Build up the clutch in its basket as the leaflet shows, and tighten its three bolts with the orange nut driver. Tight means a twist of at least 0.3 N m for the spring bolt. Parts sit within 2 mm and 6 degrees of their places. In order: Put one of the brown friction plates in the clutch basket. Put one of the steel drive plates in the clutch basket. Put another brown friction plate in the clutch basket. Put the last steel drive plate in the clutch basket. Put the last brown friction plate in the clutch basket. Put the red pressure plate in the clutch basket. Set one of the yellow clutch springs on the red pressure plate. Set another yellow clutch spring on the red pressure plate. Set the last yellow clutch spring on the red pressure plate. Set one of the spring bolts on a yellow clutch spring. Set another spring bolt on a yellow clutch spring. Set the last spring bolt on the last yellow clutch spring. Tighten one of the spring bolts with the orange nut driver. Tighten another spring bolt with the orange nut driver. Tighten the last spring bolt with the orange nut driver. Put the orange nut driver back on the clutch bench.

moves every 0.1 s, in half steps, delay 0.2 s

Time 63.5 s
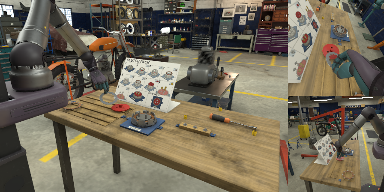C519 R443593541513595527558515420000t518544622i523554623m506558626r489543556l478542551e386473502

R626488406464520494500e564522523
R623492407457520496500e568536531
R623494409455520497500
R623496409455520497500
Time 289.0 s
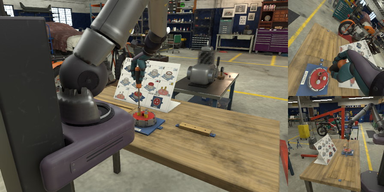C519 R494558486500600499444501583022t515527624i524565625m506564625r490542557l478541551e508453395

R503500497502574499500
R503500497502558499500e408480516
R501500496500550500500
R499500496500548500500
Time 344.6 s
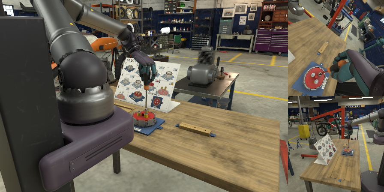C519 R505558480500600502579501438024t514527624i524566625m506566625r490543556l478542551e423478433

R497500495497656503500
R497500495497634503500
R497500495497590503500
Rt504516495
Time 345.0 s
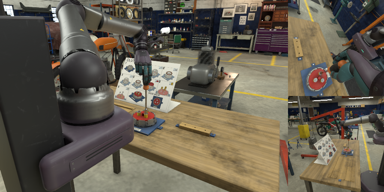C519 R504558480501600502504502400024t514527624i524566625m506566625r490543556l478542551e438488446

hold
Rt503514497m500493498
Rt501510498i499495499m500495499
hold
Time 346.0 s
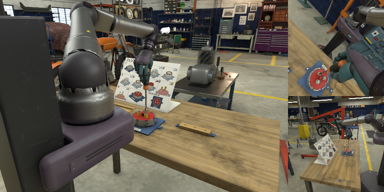C519 R504558480500600500466500406028t515525624i524568625m506567625r490543556l478542551e446490450

Ri500502500m500503500r500500503l500499501
Rr500498506l501498505
Ri500501500r500499504l500499504
Ri500501500r500498505l501499506
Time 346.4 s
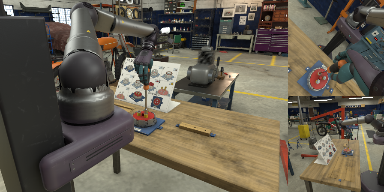C519 R504558480500600500466500406035t515521624i524572625m506572625r490543557l478541551e446490450

R501498496500478500500r500499504e486504498
R501498496500434500500r500498503l501499504
R499498496500390500500r500500502l500500502
R499498498500362500500r500500502e403472448
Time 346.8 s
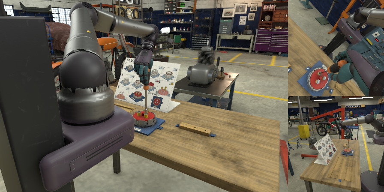C519 R504558480500600500471500404036t515521624i524573625m506573625r490541564l479539558e446490450

R501496498500348500500
R501496498500344500500
R503496497499342498500
R501496496499342498500
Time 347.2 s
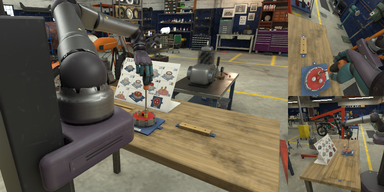C519 R504558480499600501542501409036t515521624i524573625m506573625r490540566l479539559e433486443

R501498498499342498500
R499498498501342498500
R499500498501342498500
R497500497502342499500
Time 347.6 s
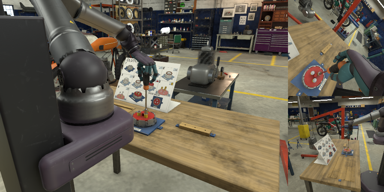C519 R504558480498600500596501472036t515521624i524573625m506573625r490540566l479539559e423473427

R497500497502358499500
R497498497505388497500
R496494499505418497500
R496494499504438499500e595462459
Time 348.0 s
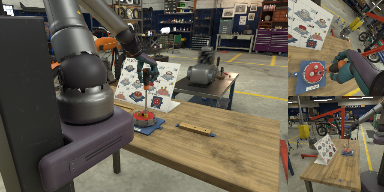C519 R504559480498600498586502551036t515521624i524573625m506573625r490540566l479539559e436453412

R498494499502448501500
R501496498502452501500
R502496499502452501500
R501496496502454501500e598486464
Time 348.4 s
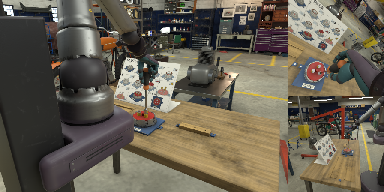C519 R504558480499600499562501578036t515521624i524573625m506573625r490540566l479539559e453445404

R501494496502454501500
R499494498502456499500
R501494498502456499500e586500469
R501496498502456501500
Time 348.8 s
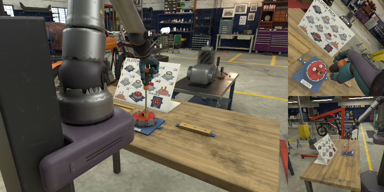C519 R504558480499600499540501592036t515521624i524573625m506573625r490540566l479539559e469443399

R501496498502456501500e576506477
R501496498502456501500
R499496498502442501500e574514482
R499498498502422501500
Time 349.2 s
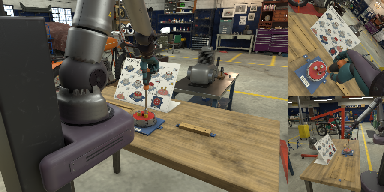C519 R504558480500600499518501598036t515521624i524573625m506573625r490540566l479539559e482443394

R499496498502404501500
R501496498504384501500
R501496498504368501500
R501498496501354502500
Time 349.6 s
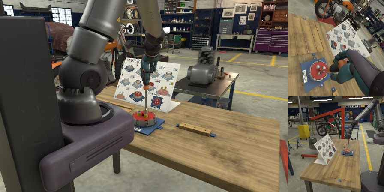C519 R503558481500600499476501597036t515521624i524573625m506573625r490540566l479539559e495446392

R502498494502348501500
R504500493500344500500e574584580
R504500493500344500500e553586595
R504502493498342499500e531584605
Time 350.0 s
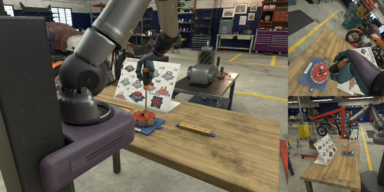C519 R503557481500600501414499551036t515521624i524573625m506573625r490540566l479539559e512456396

R502502494498344499500
R502502494499344498500
R501502496499346498500t500504500i500496500m500496500e484562591
R501500498499382498500t500505500i500495500m500495500
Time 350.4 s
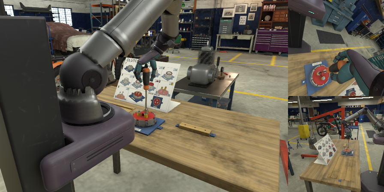C519 R503558480499600501405500468036t515521624i524573625m506573625r490540566l479539559e519469410

R501500498496428499500t500505500i500495500m500495500
R501498498t500505500i500495500m500495500
Rt500504500i500495500m500495500
Rt500499500i500499500m500495500
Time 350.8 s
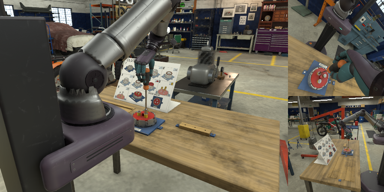C519 R504558480499600500440500420027t515526625i524568626m506567625r490540566l479539559e518476421

Rt500504499i499498499m500499499
Rt501512497i499495498m500497498r500500498l500500498
R501500498501502498500t501515496i499494498m500496498r500500497
R501500498501538498500m500495498l501500497
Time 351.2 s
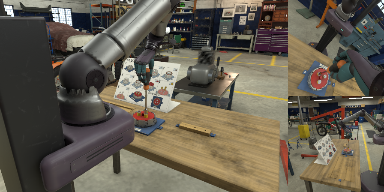C519 R504558480499600500442499418025t515525625i524566625m506565625r490540566l479539559e517477422

R499498498501584498500i499493499r500500497
R501498496500624500500m500494498r500500497l501501498
R501498496500646500500t501514496i499492498r500500497l501500498
R501498498501654502500t502516495m500493497r500500497l500500498
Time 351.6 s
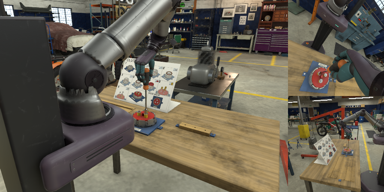C519 R503558480500600500424500435023t515528624i524566625m506565625r490540562l479539556e518476420

R501498498501658502500t502517495i499491497m500492497l500500498
R501498498501658502500r500501497l500500498
R502498499500658500500l500501498
R502498499500658500500i498492498
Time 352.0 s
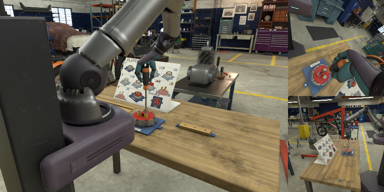C519 R503558480500600500401500512022t515528624i524565625m506565625r490540559l479540554e520467406

R502500499500658500500r499501499l500501499
R503500497500648500500
R506500495500636500500
R504500495501620498500t503517495r500501499l500501499
